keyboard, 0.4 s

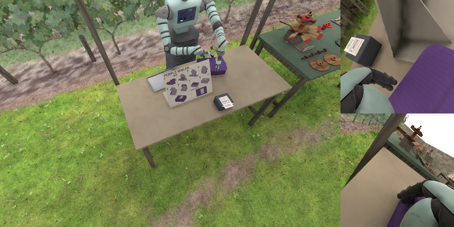R 342 1126 1343, 19 97 17, 97 -21 15, 81, tips 13 -11 103, 17 89 104, 4 90 105. L 380 1038 1141, 2 94 34, 5 -34 94, 81, tips 13 10 103, 18 -89 104, 4 -89 106. Base. Camera 1964, -3 85 53, 100 3 0

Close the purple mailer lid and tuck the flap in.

L> a1 f1 w1
